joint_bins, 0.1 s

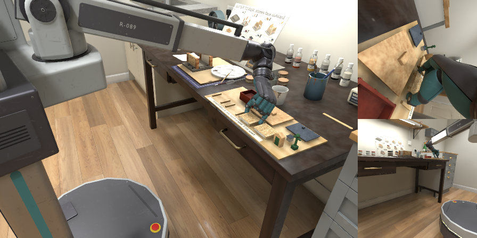R joints 25 73 215 -41 -96 75, 533 -358 782, -51 15 -85, -27 -96 0, 38, tips 15 7 122, 15 84 123, 7 37 86, -9 32 78, -18 32 70. Torso joints 667. Base. Camera -150 -777 1267, 53 65 -54, 77 -64 -2

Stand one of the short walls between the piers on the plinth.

128 128 128 128 128 128 59 128 132 128 128 124 128 128 127 126 128 128 127 128 127 126 128 128 128 128
